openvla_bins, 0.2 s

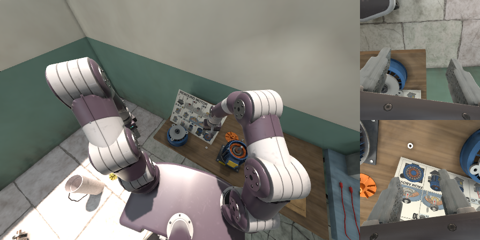R 183 84 771, 0 56 83, -99 -9 5, 52. L -274 68 704, 0 57 82, -72 -57 40, 80. Base. Camera 914, 0 -57 -82

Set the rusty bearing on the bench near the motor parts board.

167 137 111 128 142 150 141 128 128 128 128 128 128 217 128 128 128
